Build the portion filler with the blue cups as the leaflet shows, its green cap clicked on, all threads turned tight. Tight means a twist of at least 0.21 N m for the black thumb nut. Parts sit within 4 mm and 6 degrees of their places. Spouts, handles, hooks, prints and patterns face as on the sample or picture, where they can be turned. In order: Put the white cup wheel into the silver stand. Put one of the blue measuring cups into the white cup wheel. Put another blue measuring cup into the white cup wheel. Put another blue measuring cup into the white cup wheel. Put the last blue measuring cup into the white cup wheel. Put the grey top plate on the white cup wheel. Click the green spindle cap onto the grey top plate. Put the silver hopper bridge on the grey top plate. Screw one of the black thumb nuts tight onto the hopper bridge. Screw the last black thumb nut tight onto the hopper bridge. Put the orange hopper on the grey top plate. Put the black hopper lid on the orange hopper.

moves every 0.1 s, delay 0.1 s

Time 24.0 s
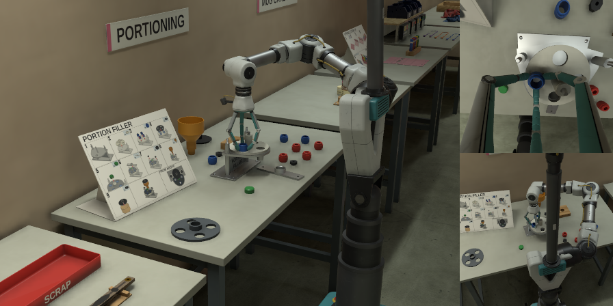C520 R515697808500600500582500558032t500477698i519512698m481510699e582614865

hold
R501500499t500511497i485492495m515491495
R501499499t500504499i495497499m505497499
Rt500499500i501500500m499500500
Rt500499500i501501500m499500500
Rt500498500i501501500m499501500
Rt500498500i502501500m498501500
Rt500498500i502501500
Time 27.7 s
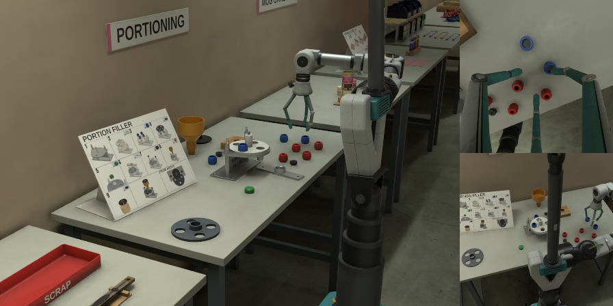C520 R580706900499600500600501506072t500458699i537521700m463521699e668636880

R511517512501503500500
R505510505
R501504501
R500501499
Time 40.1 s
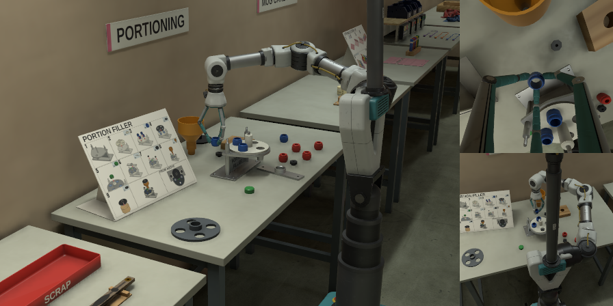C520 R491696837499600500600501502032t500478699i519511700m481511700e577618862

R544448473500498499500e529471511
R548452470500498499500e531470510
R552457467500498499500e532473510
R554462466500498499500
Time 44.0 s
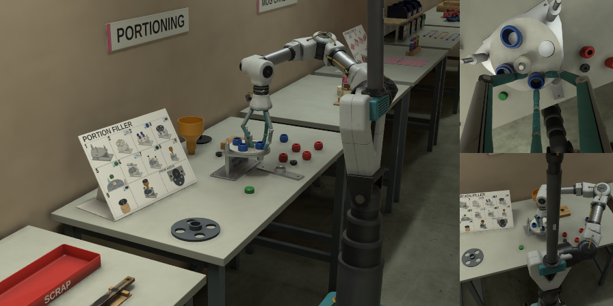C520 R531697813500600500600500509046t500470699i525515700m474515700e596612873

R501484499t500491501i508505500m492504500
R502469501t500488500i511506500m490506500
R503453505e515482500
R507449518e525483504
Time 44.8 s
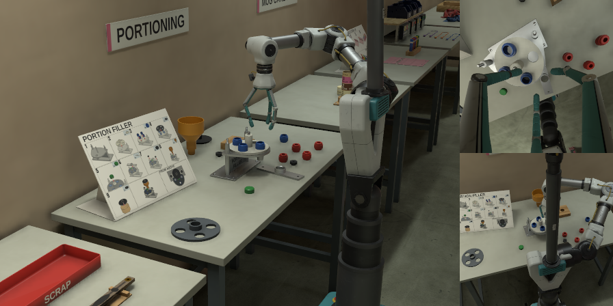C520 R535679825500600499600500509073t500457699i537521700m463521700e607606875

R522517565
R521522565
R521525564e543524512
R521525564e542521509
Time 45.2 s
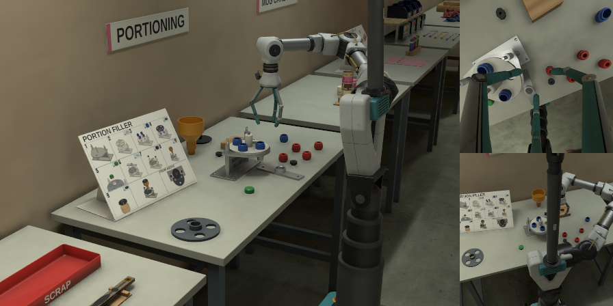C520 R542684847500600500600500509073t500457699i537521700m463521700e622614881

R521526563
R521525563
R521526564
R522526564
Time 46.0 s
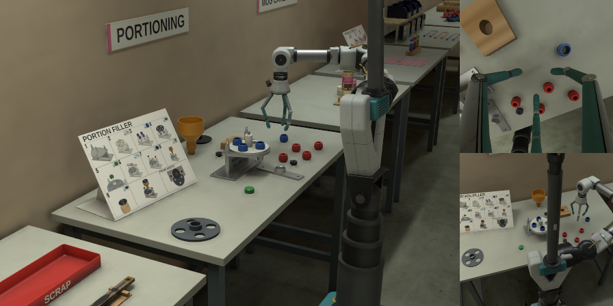C520 R556702889500600500600500509073t500457699i537521700m463521700e644627885

R519527557e510511500
R516525548
R512520535
R508513520
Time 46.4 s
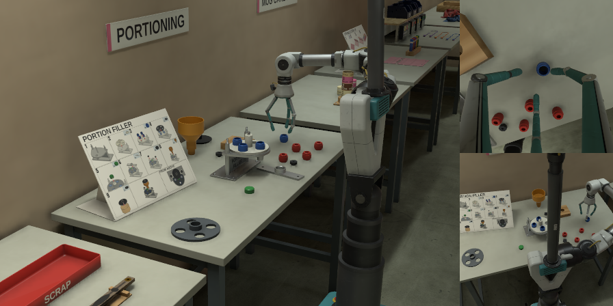C520 R561711907500600500600500509073t500457699i537521700m463521700e647630885

R504507509
R502503503
hold
hold
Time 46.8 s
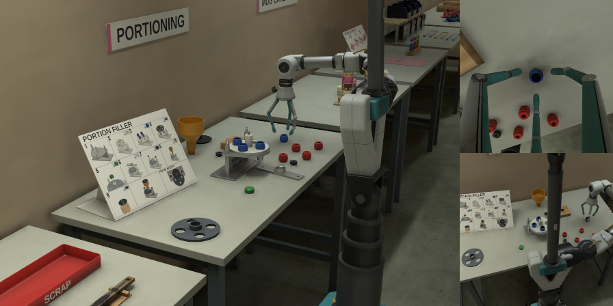C520 R563714911500600500600500509073t500457699i537521700m463521700e648632885

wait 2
R500504498t500505500i495498500m504498500
R500510498
R500516498t500505500i495497500m504498500
R499518498t500505500i495497500m504497500
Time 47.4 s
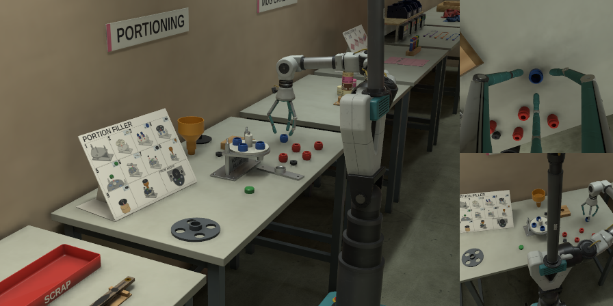C520 R563715911500600500600500509065t500461699i534520700m466520700e648632885

R500516498t500505500i495497500m505497500
R500511498t500505500i495497500m505497500
R500505499t500505500i495497500m505498500
Rt500505500i495497500m505497500
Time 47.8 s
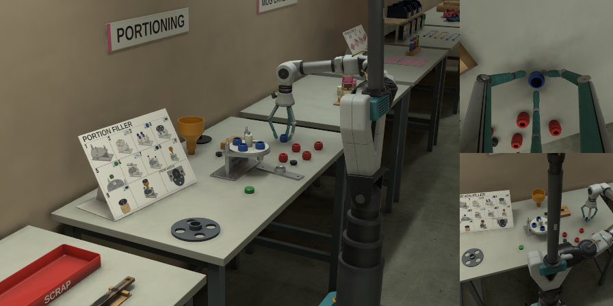C520 R562721911500600500600500509052t500468699i528516700m471516700e647634885

Rt500505500i495497500m505497500
Rt500505500i495497500m505497500
Rt500505500i495497500m505497500
Rt500505500i495497500m505497500
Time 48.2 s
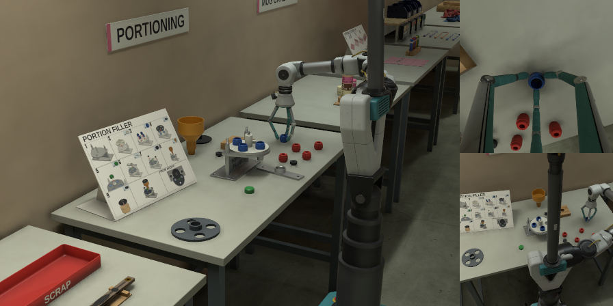C520 R562721911500600500600500509038t500475699i521512700m478513700e647634885

Rt500501500i497498499m502499499
Rt500507498i490494496m510494497
Rt500513496i482490493m518490494
Rt500517495i478488492m522488492
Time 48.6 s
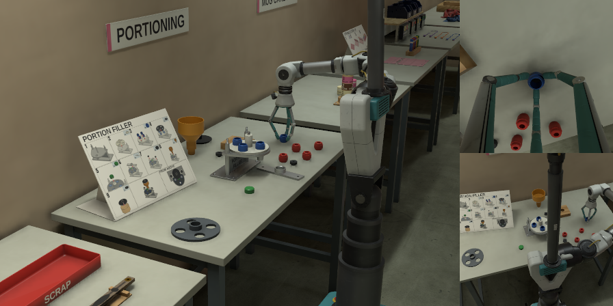C520 R562721911500600500600500509034t500476700i520511700m479512700e647634885

Rt500516495
Rm521487492
R501493498i478488492
R500484497
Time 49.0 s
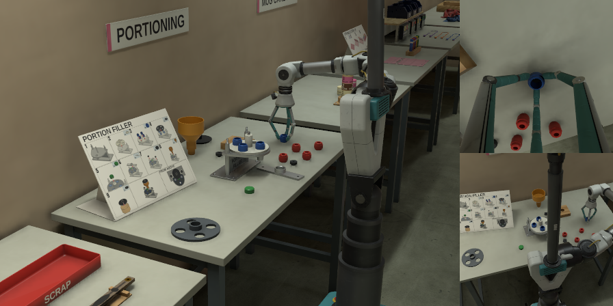C520 R562721911500600500600500509032t500478699i519511699m480512699e647634885

R497471490
R492460480
R486455467
R481455455e490484499
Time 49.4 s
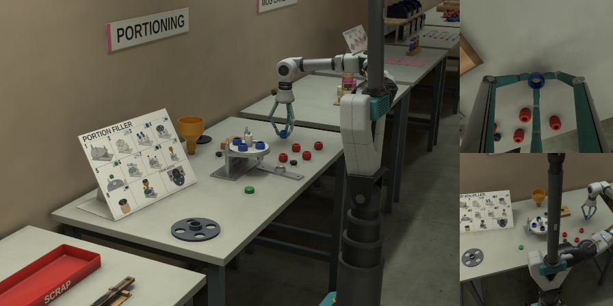C520 R562715909500600500600500509032t500478699i519511699m480512699e648632885

R477459447e486482499
R475464441
R474469439
R473472438
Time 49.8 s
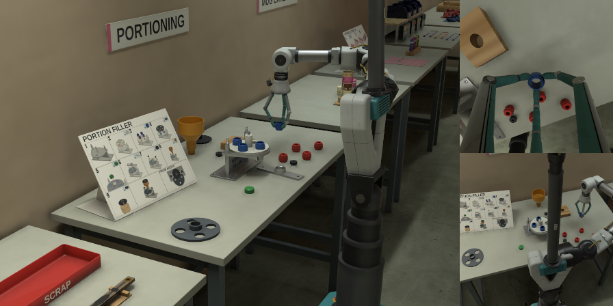C520 R555702894500600501600500509032t500478699i519511699m480512699e644627885

R473473438
R473474437e470483497
R473474436e466481495
R473475436e464479493
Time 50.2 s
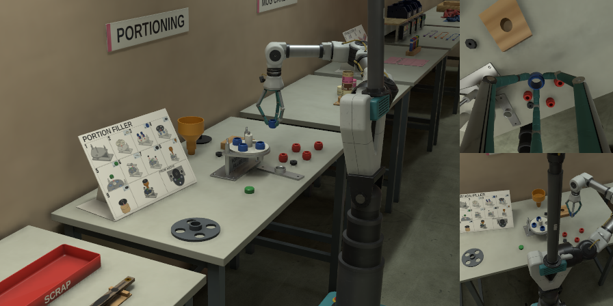C520 R546693875500600501600500509032t500478699i519511699m480512699e634622884

R473476436
R473477436
R472482436
R472488435
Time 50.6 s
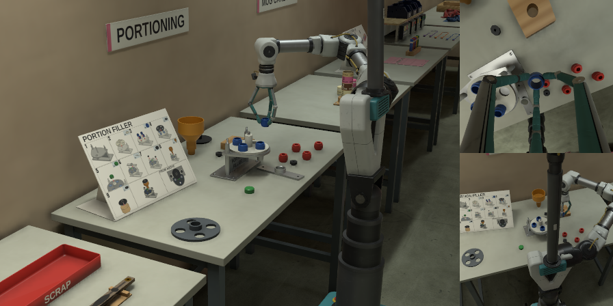C520 R537686855500600501600500509032t500478699i519511699m480512699e621615881

R474501439e457491486
R478516448e462498488
R485526462e472504492
R492527478
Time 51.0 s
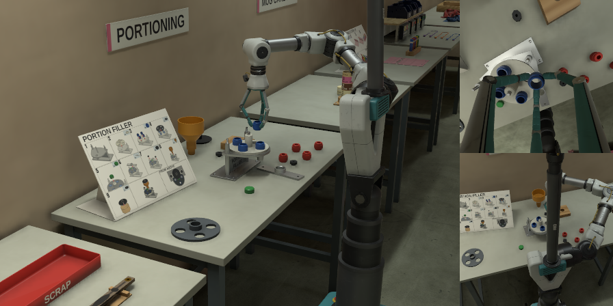C520 R528685835500600501600500509032t500478699i519511699m480512699e606611876

R497521490
R500512496
R500506498
hold
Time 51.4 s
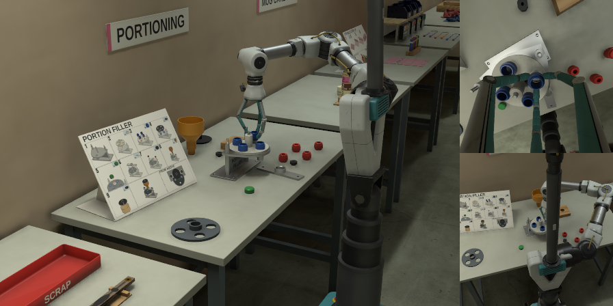C520 R526692830500600501600500509032t500478699i519511699m480512699e602613875

hold
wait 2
R501500499
R501502499i478489492
R501504499
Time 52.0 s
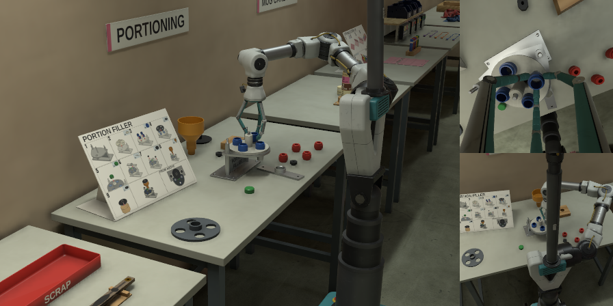C520 R526693830500600500600500509032t500478699i519511699m480512699e602613876

R500505499
R500506499
R500506499
R500506499
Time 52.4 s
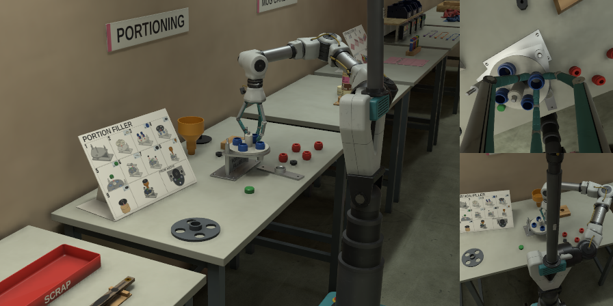C520 R526695830500600500600500509032t500478699i519511699m480512699e602614876

R501505498
R501504498
hold
hold
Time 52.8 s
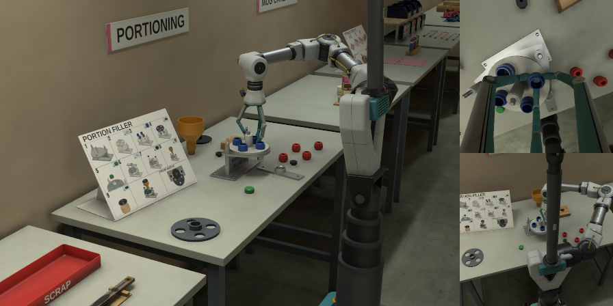C520 R526697830500600500600500509032t500478699i519511699m480512699e601615876

R500501499
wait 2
R501500499t500509498i487493496m513492496
R501499499t500501500i498499500m502499500
R501498499t500499500i501500500m499500500
Rt500499500i501501500m499501500
Rt500498500i501501500m499501500
Rt500498500i502501500m498501500
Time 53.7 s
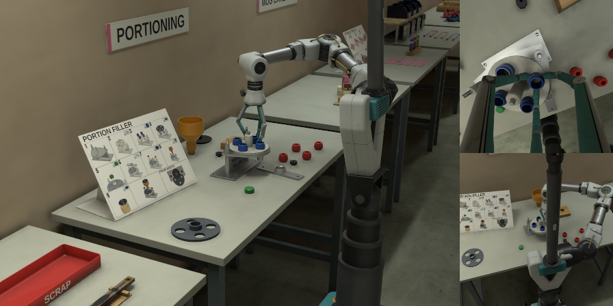C520 R526697830500600500600500509037t500476699i521513700m478513700e602615876

Rt500495500i505503500m496502500
Ri504502500
hold
R500495498t500496501i504502500m497502500
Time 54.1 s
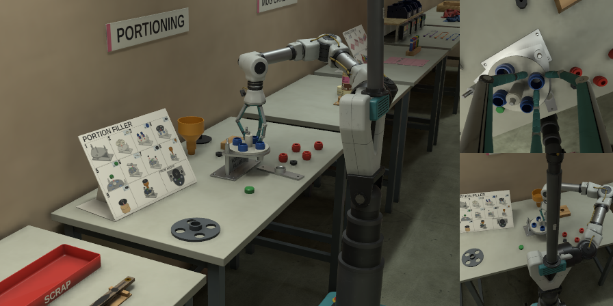C520 R526697830500600500600500509046t500471699i525515700m474515700e602615876

R500487498t500491501i508504500m492504500
R498476495499497500500t500486500i512507500m488507500
R495468489499491500500
R492464483500486500500
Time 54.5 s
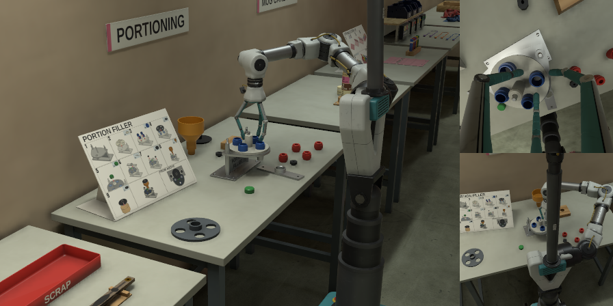C520 R526693830500600500599500510070t500458700i535521700m464521700e602614876

R489463478500482500500e486483488
R489467478500482500500
R490473481500485500500
R494482487500490500500
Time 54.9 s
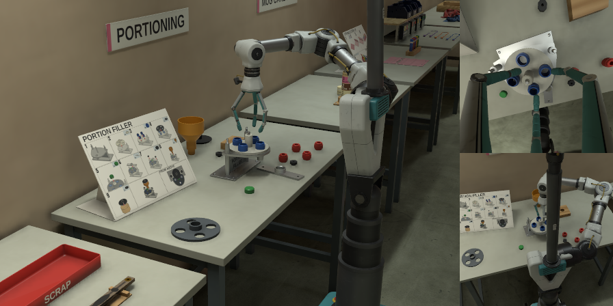C520 R523682824500600499596500528076t500456699i538522700m462522700e598609872

R497490492
R499495496
R500497498500499500500
hold
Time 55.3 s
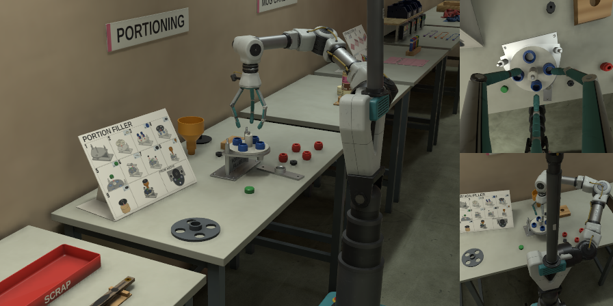C520 R521679821500600499594500534076t500456699i538522700m462522700e595607870

hold
hold
B501501506
B503504517
B505507530
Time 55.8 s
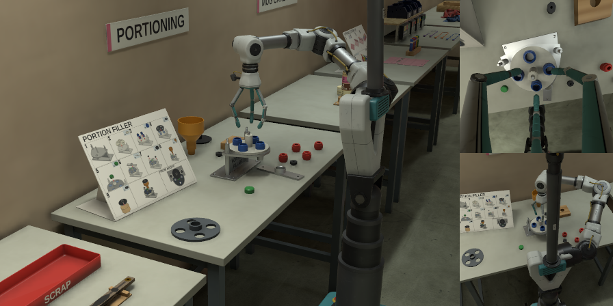C520 R521678821500600499594500535076t500456699i538522700m462522700e595607870

B507509541
B509511552
R500499497 B510513561
B511515569
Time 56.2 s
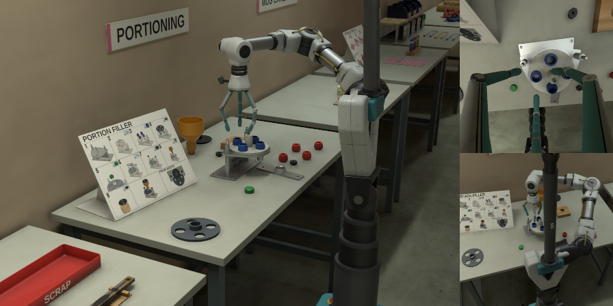C520 R509678808500600499589500545076t500456699i538522700m462522700e576607865

B512517576
B513518580
B514518582
B514518582
